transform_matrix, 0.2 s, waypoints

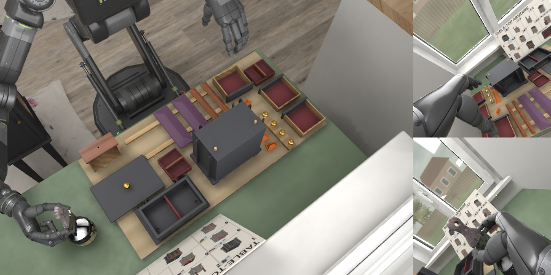R 586 -487 939, 49 87 -3, 87 -49 3, 44, tips 15 16 124, 24 76 125, 6 76 125, -10 42 56, -22 41 51. L 476 84 1147, 0 0 -100, -100 0 0, 96, tips 15 12 123, 21 -106 124, 4 -106 125, -13 -107 122, -28 -104 102. Base. Camera 967 -324 1887, -34 26 -90, 59 81 1
right matrix: -0.010 0.872 0.490 0.586 0.042 -0.489 0.871 -0.487 0.999 0.029 -0.032 0.939; gripper: 0.044; thumb: 0.015 0.016 0.124; index: 0.024 0.076 0.125; middle: 0.006 0.076 0.125; ring: -0.010 0.042 0.056; little: -0.022 0.041 0.051
left matrix: 0.000 -1.000 -0.001 0.476 -1.000 0.000 0.000 0.084 0.000 0.001 -1.000 1.147; gripper: 0.096; thumb: 0.015 0.012 0.123; index: 0.021 -0.106 0.124; middle: 0.004 -0.106 0.125; ring: -0.013 -0.107 0.122; little: -0.028 -0.104 0.102
base: 0.000 0.000 0.000

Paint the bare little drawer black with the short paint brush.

right matrix: 0.051 0.880 0.472 0.578 0.199 -0.472 0.859 -0.463 0.979 0.050 -0.199 0.956; gripper: 0.030; thumb: 0.016 0.031 0.122; index: 0.023 0.068 0.124; middle: 0.006 0.068 0.124; ring: -0.011 0.043 0.056; little: -0.021 0.041 0.051
left matrix: 0.000 -1.000 0.000 0.476 -1.000 0.000 0.001 0.084 -0.001 0.000 -1.000 1.147
